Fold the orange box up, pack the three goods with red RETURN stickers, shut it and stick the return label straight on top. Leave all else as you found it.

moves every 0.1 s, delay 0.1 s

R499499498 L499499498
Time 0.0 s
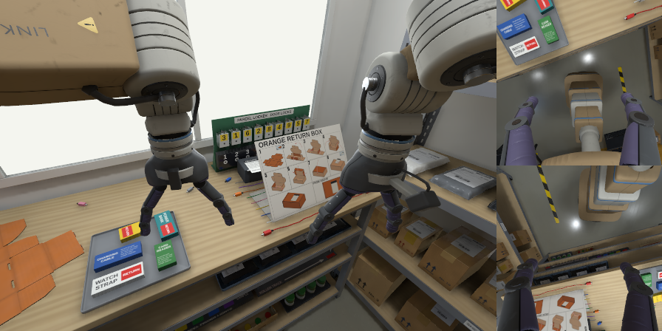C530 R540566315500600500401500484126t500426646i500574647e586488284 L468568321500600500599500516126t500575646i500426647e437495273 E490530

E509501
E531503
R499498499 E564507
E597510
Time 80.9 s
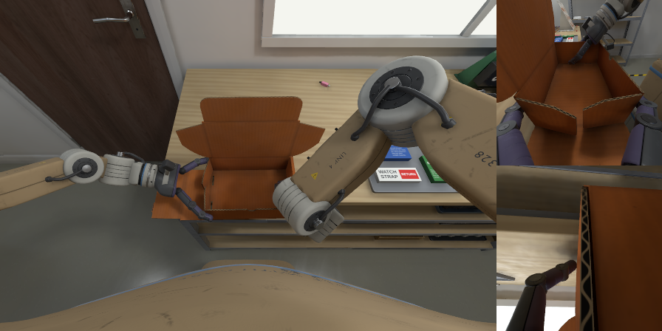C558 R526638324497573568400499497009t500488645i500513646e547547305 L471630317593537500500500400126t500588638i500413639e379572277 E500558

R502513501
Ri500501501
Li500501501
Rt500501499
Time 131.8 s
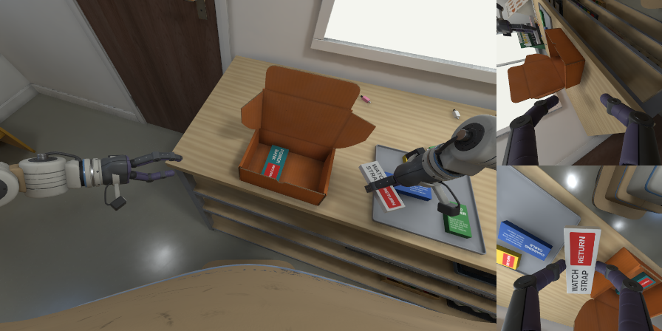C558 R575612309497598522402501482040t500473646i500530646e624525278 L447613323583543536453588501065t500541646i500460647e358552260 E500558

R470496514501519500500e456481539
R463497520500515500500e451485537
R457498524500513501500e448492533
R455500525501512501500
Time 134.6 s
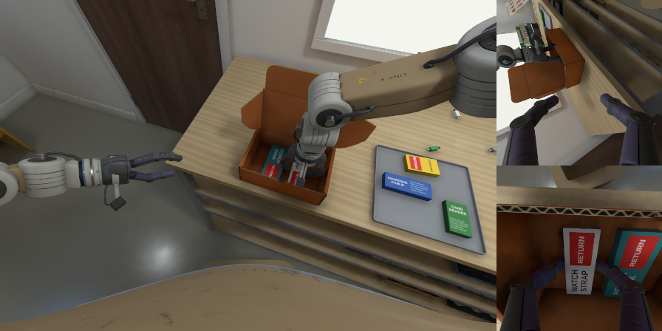C558 R533637333506598516406500535048t500468646i500532646e571535309 L447613322583543536453588501065t500541646i500460647e358552259 E500558

R500484497501500499500i500504501e496487501
R500472495502500499500t500493500i500508500
R503461491503500499500t500492500i500504500
R509456489503500499500i500502500
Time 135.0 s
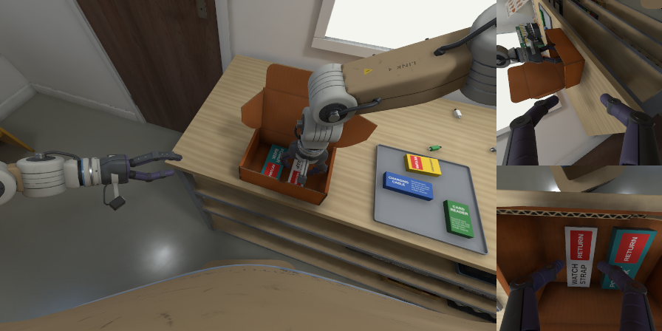C558 R533630331507598518406500535055t500466646i500538647e571529308 L447612322583543536453588501065t500541646i500460647e358552259 E500558

R521460484502501499500
R532470481501504499500
R541482480500509500500e535484490
R548489480499513500500
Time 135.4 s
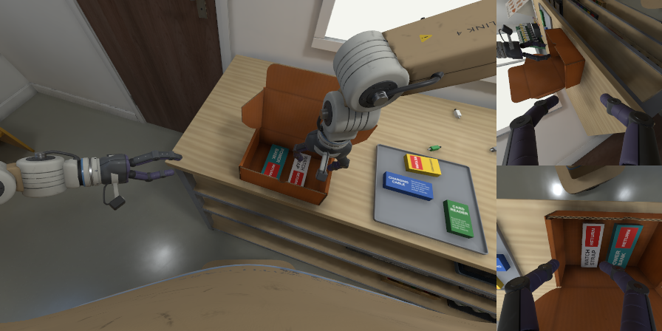C558 R541614326508597522407499537063t500460646i500540647e580518306 L447612322583543536453588501065t500541646i500460647e358552259 E500558

R550496482499517500500
R552500483499520500500
R550501487499521501500
R550501492499522500500e537502478
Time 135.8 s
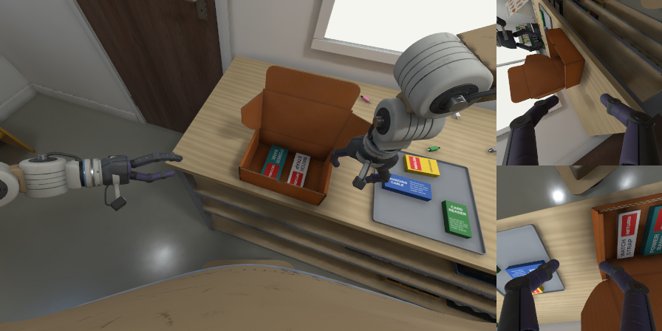C558 R562613318512598518419499559063t500460646i500540647e598517299 L447613322583543536453588501065t500541646i500460647e358552259 E500558

R550502502499524500500e530502479
R548503511499525500500
R547504517500524500500
R547504519500524500500
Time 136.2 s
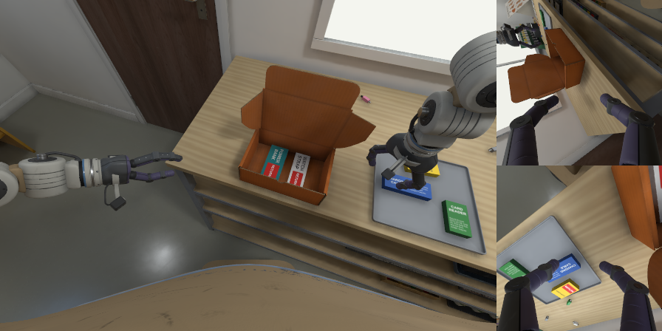C558 R583614318516598512445499583063t500460646i500540647e613518289 L447613323583543536453588501065t500541646i500460647e358552260 E500558

R546504519500525501500
R547504520500526501500
R545504520500524500500e497505504
R546504521500524500500e492504509
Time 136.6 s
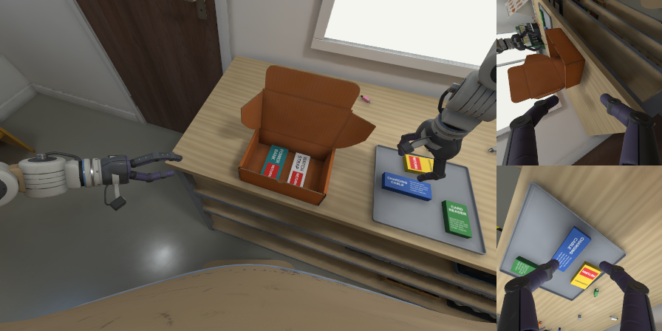C558 R604616327517598504480499598063t500460646i500540647e618522285 L447613323583543536453588501065t500541646i500460647e358552259 E500558

R544504521500524500500
R540503518501522500500
R530502513501516499500
R519501508501510499500
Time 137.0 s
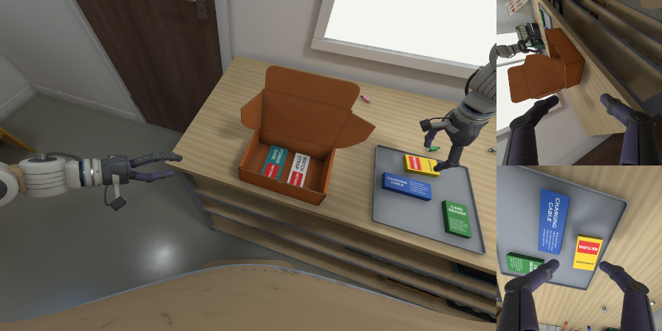C558 R623619335517599497515500599063t500460646i500540647e614525289 L447613322583543536453588501065t500541646i500460647e358552259 E500558

R509499504501505499500
hold
R499499499500500500500
R499499499
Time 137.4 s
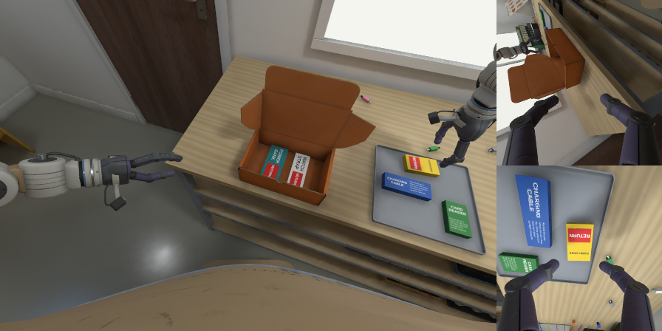C558 R629619338517598496525500597063t500460646i500540647e611527292 L447613322583543536453588501065t500541646i500460647e358552259 E500558

hold
R499500499
R498506498
R496513498
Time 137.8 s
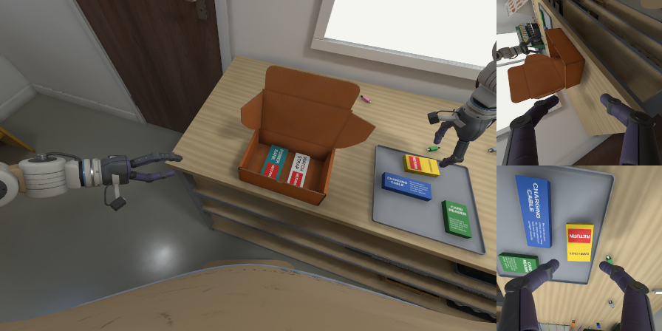C558 R629619338517598496525500597063t500460646i500540647e611528292 L447613322583543536453588501065t500541646i500460647e358552259 E500558

R495523499500499500500
R495528499t500501500i500499500
R497526498t500504500i500494500
R499519498t500503500i500496500
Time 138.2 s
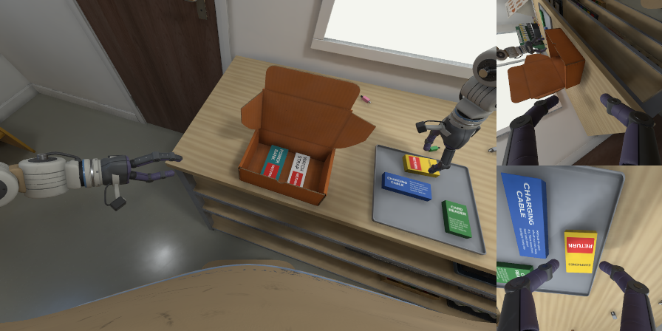C558 R627629338517598495524500597063t500460646i500540647e609534294 L447613322583543536453588501065t500541646i500460647e358552259 E500558

R499511498t500503500i500495500
R500504498t500504500i500496500
R500501498t500505500i500501500
R500501498t500501500i500498500
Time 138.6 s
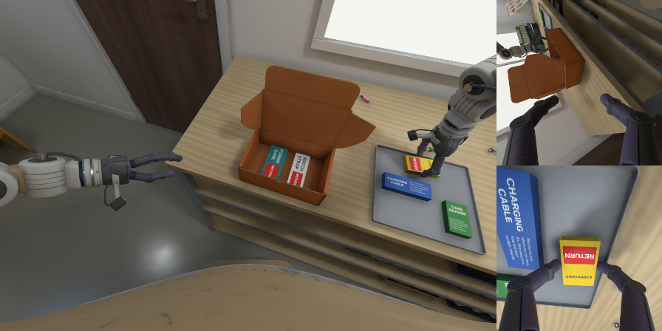C558 R627635338517598496524500597054t500464646i500535647e608538294 L447613322583543536453588501065t500541646i500460647e358552259 E500558

R500501498t500504499i500491498
R499501498t500507498i500484497
R499501498t500509498i500484497
Rt500510498i500484497
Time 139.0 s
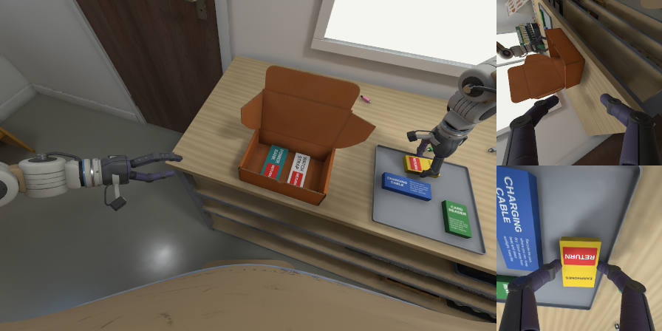C558 R627636338517598496524500597051t500466646i500534646e608538294 L447613322583543536453588501065t500541646i500460647e358552259 E500558

hold
R500499498
R500495498
R498489497
R493478496
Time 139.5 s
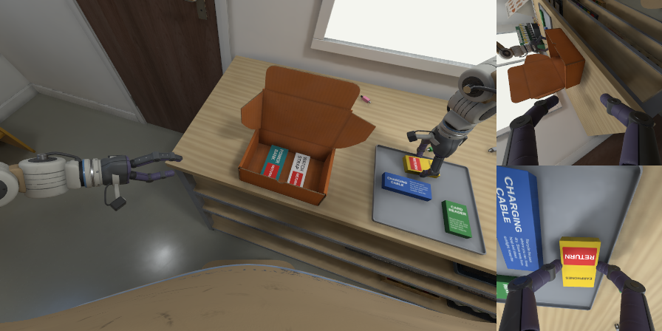C558 R627635337517598496524500597050t500466645i500533646e608538294 L447613322583543536453588501065t500541646i500460647e358552259 E500558

R487469494
R479466490500497500500
R472468486500493500500
R468475484500487499500
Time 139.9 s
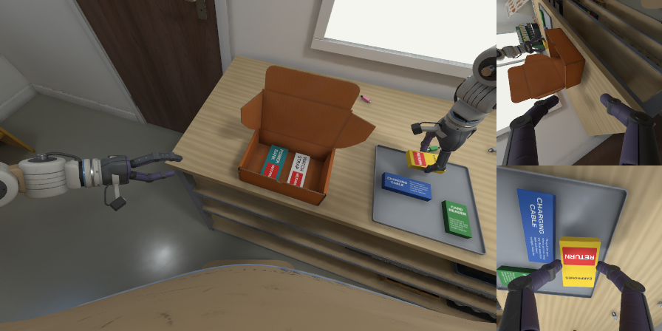C558 R621624335517598497522500597050t500466645i500533646e613530290 L447613322583543536453588501065t500541646i500460647e358552259 E500558

R467483483500482499500
R466489483500478499500
R466492483500476499500
R466493483500475499500e498492501
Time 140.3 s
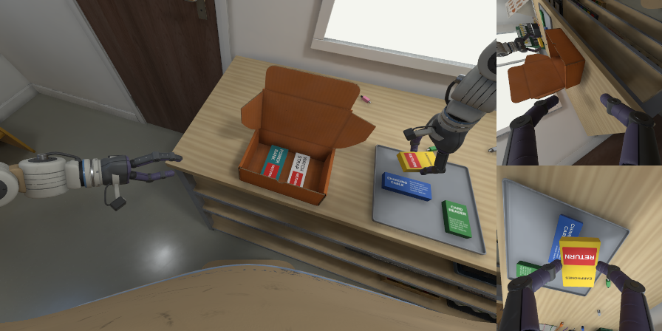C558 R607617329519598502497498600050t500466645i500533646e617525286 L447613322583543536453588501065t500541646i500460647e358552259 E500558

R466493483500475500500e493487504
R467493483499476500500e491488506
R467492483500475499500
R467492483500475499500
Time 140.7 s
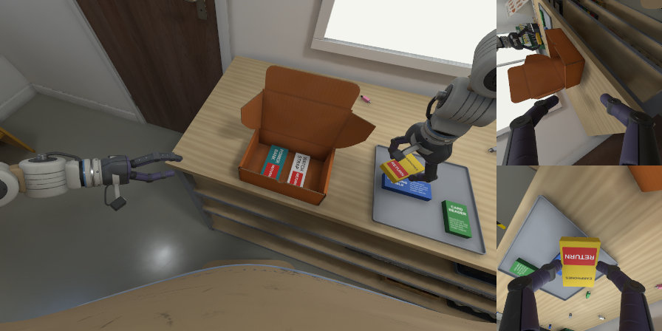C558 R592614322519598510461498592050t500466645i500533646e615520287 L447613322583543536453588501065t500541646i500460647e358552259 E500558

R468493483500476499500
R466493486500477500500
R464494491500479500500e477488515
R460496500500483500500e465485520
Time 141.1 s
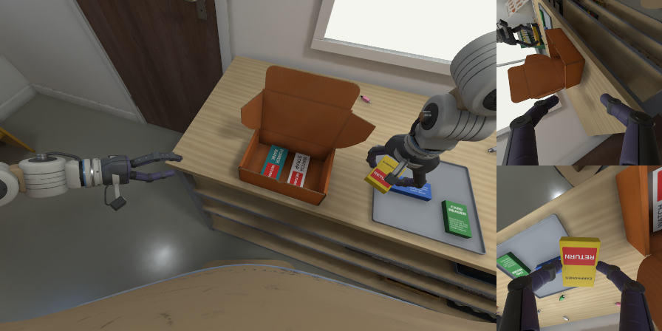C558 R577611316515597517430499571050t500466645i500533646e610518291 L447613323583543536453588501065t500541646i500460647e358552260 E500558

R456497509500487499500e459491523
R454498516500491500500e457497521
R453499519500493500500
R453500520500493500500
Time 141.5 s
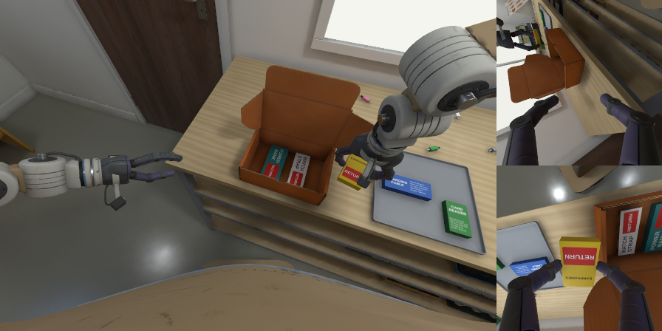C558 R558610320513597520416500555050t500466645i500533646e593513300 L447613323583543536453588501065t500541646i500460647e358552259 E500558

R452500521500492501500
R452499521501492501500
R454499520501493500500
R455499520501493500500e456503503
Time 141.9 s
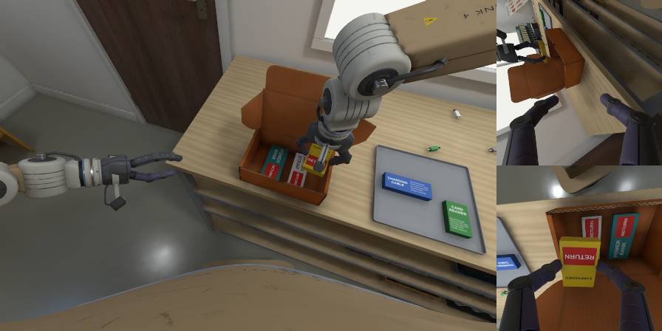C558 R537611329511597521411500545050t500466645i500533646e574515306 L447613322583543536453588501065t500541646i500460647e358552259 E500558

R459499518501494501500e459503500
R469499513501495501500
R481499508501497500500
R492498504501498500500
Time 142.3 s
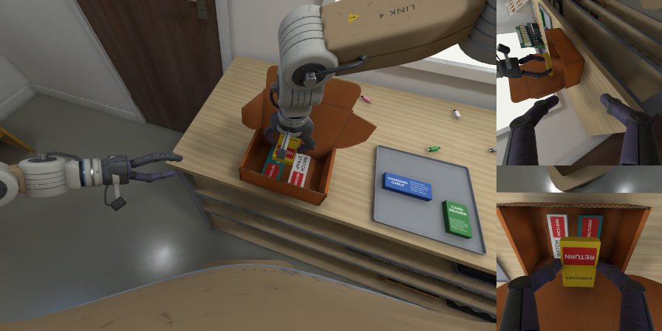C558 R520611337509597522407500537050t500466645i500533646e558516306 L448613322583543536453588501065t500541646i500460647e359552259 E500558

hold
hold
hold
hold
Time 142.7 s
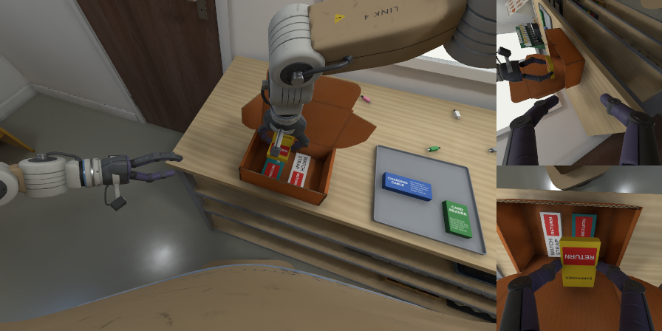C558 R517611339509597523406500535050t500466645i500533646e555517306 L448613322583543536453588501065t500541646i500460647e359552259 E500558

hold
R502499498
hold
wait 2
R501506499499500501500
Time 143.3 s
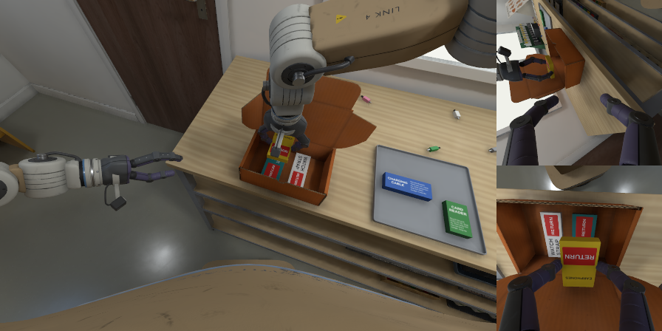C558 R517611338509597523406500535050t500466645i500533646e555517306 L447613322583543536453588501065t500541646i500460647e359552259 E500558

R501515499498500501500
R502525499497500501500
R502532500496500502500
R501533499497500502500
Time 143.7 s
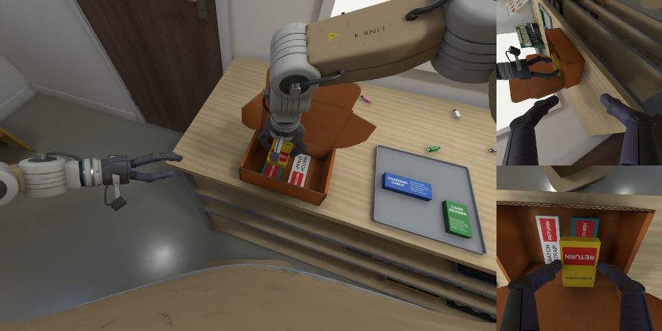C558 R517619339507598519406500535050t500466645i500533646e555522307 L447613322583543536453588501065t500541646i500460647e359552259 E500558

R501529499498500501500t500508499i500488498
R501519498t500503500i500496500
R501510498t500499500i500501500
R501504499t500497500i500503500
